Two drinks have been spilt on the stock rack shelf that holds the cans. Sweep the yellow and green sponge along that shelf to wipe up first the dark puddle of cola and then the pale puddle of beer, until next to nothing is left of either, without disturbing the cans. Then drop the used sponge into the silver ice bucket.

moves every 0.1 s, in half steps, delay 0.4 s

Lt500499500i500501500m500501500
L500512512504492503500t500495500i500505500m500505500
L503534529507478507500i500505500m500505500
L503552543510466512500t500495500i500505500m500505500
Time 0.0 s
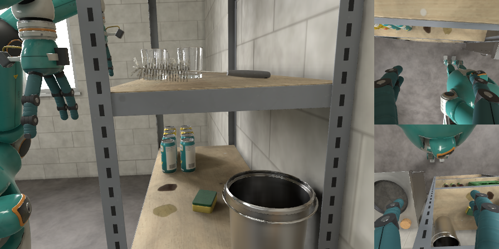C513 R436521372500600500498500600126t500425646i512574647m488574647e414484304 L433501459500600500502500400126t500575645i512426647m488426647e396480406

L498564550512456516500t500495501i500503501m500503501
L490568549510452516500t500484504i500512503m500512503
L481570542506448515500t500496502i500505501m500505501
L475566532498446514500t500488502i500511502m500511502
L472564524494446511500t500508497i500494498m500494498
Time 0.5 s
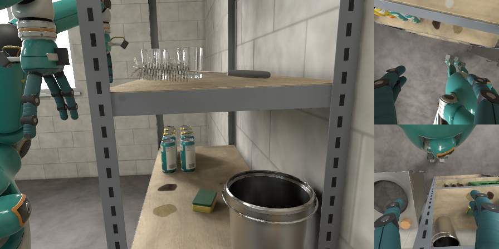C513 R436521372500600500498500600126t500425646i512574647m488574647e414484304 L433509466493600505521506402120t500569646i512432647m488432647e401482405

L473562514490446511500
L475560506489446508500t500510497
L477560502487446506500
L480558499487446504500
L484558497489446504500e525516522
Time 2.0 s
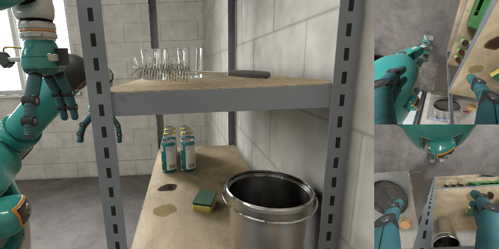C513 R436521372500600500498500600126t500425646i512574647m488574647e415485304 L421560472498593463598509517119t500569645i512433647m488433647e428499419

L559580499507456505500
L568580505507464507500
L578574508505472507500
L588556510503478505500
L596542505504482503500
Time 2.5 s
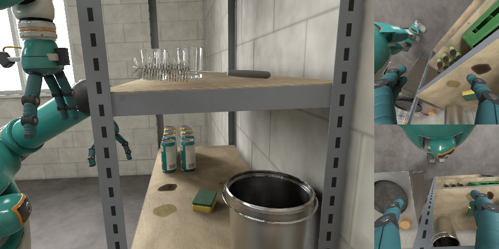C513 R436521372500600500498500600126t500425646i512574647m488574647e414484304 L431580470515594468578509563119t500569645i512433647m488433647e438515417

L606528499504486501500e504526486
L611516492504488499500
L612508482503486496500
L616504472503486492500
L614500462504484490500
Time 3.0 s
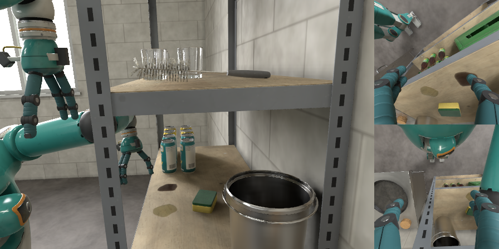C513 R436521372500600500498500600126t500425646i512574647m488574647e414484304 L452596473516596475561510579119t500569645i512433647m488433647e444533412

L607494450504482490500
L598488445504482490500
L586484443502484490500
L570484444502484490500
L557488448502484490500
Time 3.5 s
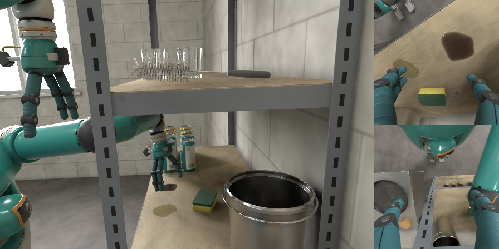C513 R436521372500600500498500600126t500425646i512574647m488574647e414485304 L483599467522596481550506587119t500569645i512433647m488433647e444538408

L546494453501486492500
L537498461499488494500
L522500475e494496489
L508500489500498498500
hold
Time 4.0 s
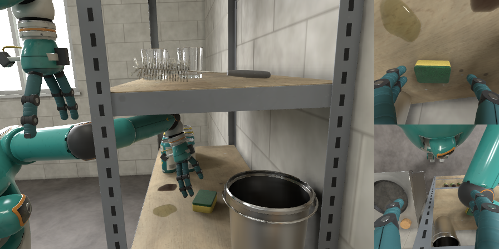C513 R436521372500600500498500600126t500425646i512574647m488574647e414485304 L506595452533594488534500594119t500569645i512433647m488433647e441540400

L500498500
hold
L504512501
L508532501498502500500
L510544500
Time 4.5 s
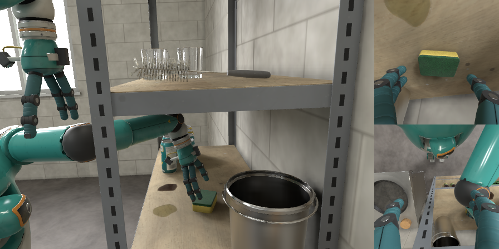C513 R436521372500600500498500600126t500425646i512574647m488574647e414485304 L510595447536593489529500596119t500569645i512433647m488433647e439540397

L510540500500502500500
L508532499
L506526499
L504518499
L502508500
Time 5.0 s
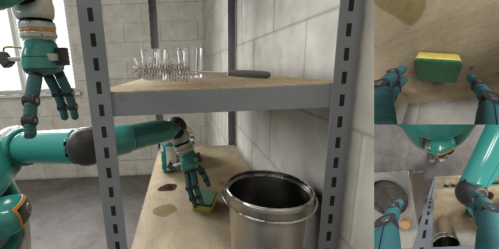C513 R436521372500600500498500600126t500425646i512574647m488574647e414485304 L512602447535593488530501595119t500569645i512433647m488433647e440543399

hold
hold
Lt500494500i500505500m500505500
Lt500487500i500512500m500512500
Lt500488500
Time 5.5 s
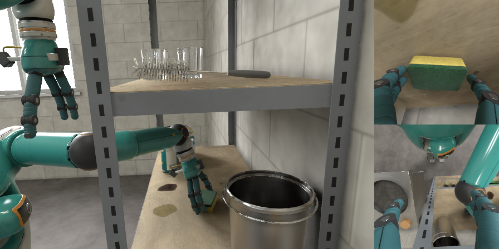C513 R436521372500600500498500600126t500425646i512574647m488574647e414485304 L513607447535593488531500595119t500569645i512433647m488433647e441546399

Lt500492500i500511500m500511500
Lt500495500i500511500m500511500
Lt500496500i500511500m500511500
Lt500494500i500511500m500511500
Lt500491500i500505500m500505500
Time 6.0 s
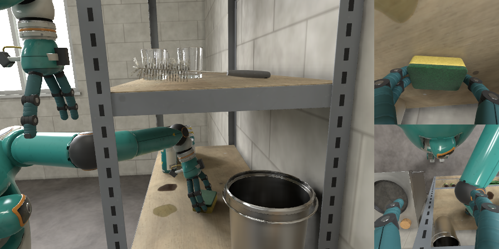C513 R436521372500600500498500600126t500425646i512574647m488574647e414485304 L513607447535593488531500595096t500557645i512444647m488444647e441546399

Lt500490500i500505500m500505500
Lt500501500i500505500m500505500
hold
hold
Lt500494500i500501500m500501500
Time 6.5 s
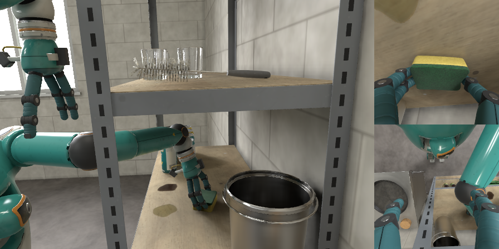C513 R436521372500600500498500600126t500425646i512574647m488574647e414485304 L513606447536593488531500595082t500552645i512453647m488454647e441546399

Lt500490501i500503500m500503500
L500496502500502500500
L498480510500506498500
L496464522498512498500t500494500
L490464539497516495500
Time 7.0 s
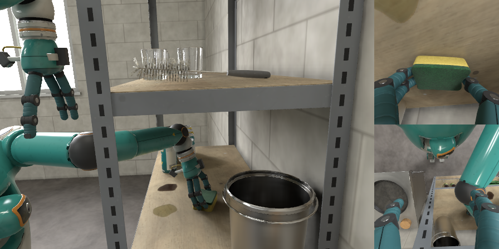C513 R436521372500600500498500600126t500425646i512574647m488574647e414485304 L513606447536593488531500595082t500555645i512455647m488456647e441546399

L481476558495518493500t500495500
L466488573495518491500t500495500
L450496583497516491500
L435500587499514494500
L428500584503512496500i500504500m500504500e512488551
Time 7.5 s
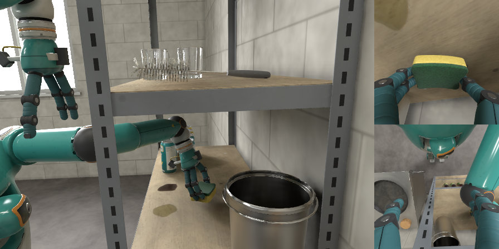C513 R436521372500600500498500600126t500425646i512574647m488574647e414485304 L511600453537592484540500592077t500550646i512455647m488456647e443543403

L427500575504508501500
L431500566503506505500
L438508555505504507500
L446512546505502509500t500495500
L454514535503502509500
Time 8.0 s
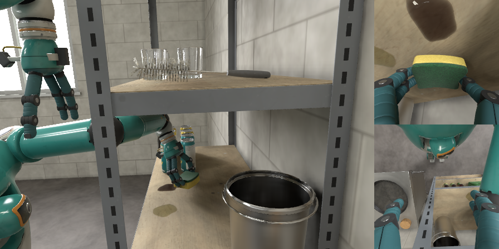C513 R436521372500600500498500600126t500425646i512574647m488574647e414485304 L495599475539589478552498585077t500549646i512455647m488456647e447540417

L464512525503502507500
L479508515501500504500
hold
hold
L503502496
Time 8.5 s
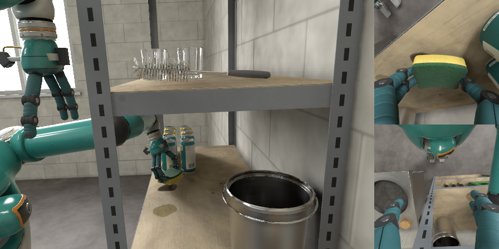C513 R436521372500600500498500600126t500425646i512574647m488574647e414485304 L481601487533592479555499584076t500549646i512455647m488456647e448541426

L508514491500506500500
L513526484500512500500
L511526469500520500500
L507516457500526500500
L503506446500526500500
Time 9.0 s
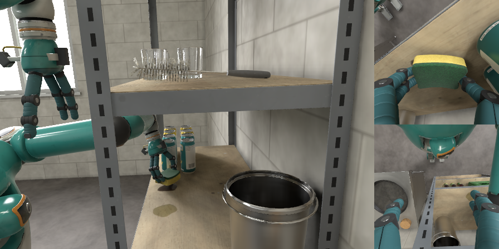C513 R436521372500600500498500600126t500425646i512574647m488574647e414485304 L478603489532593479555500583076t500549646i512455647m488456647e449541427

L500502439500524500500
L500502439500522500500
L499502443500518502500
L500502449500516502500
L500502460500512500500
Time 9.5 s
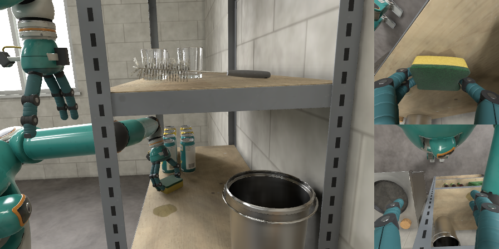C513 R436521372500600500498500600126t500425646i512574647m488574647e414485304 L480607478527593474571499570076t500549646i512455647m488456647e448544422

L500500476500508500500
hold
hold
hold
L499502482498506500500
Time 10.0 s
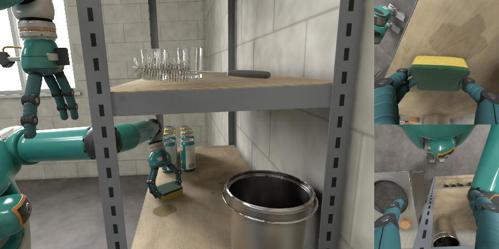C513 R436521372500600500498500600126t500425646i512574647m488574647e414485304 L480607465523593471581499559076t500549646i512455647m488456647e446545411

L497502459498512500500
L497502443500518500500e482494459
L496502437500520500500
L499500431500522500500i500504500
L499502429500524502500
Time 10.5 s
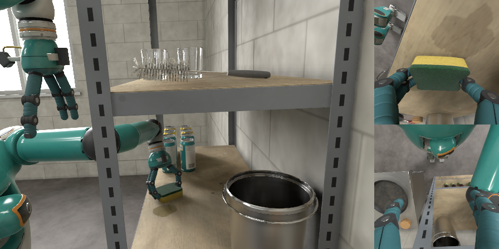C513 R436521372500600500498500600126t500425646i512574647m488574647e414485304 L480607461521593469583500556076t500549646i512455647m488456647e445545409

L501502433500524502500e478496460
L502502439500522500500e479480468
L501500445500518500500e482482473
L501500456500514500500e485494477
L500502474500508502500
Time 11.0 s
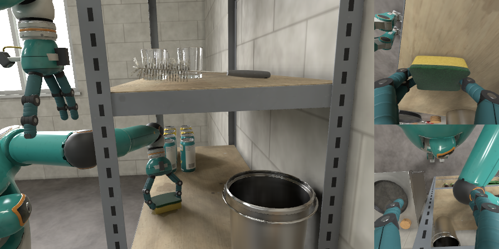C513 R436521372500600500498500600126t500425646i512574647m488574647e414484304 L479607444514593466593500538076t500549646i512455647m488456647e440545397

L502500490
hold
hold
L522500512509498495500
L547498524518494491500
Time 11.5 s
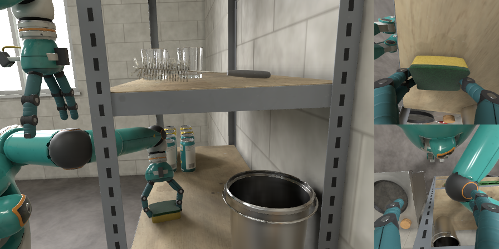C513 R436521372500600500498500600126t500425646i512574647m488574647e414485304 L480607432509593465597500526076t500549646i512456647m488456647e435542390

L566494531525490486500
L577490537527486482500
L589484539528484476500
L599478538527484472500
L602472533520482467500
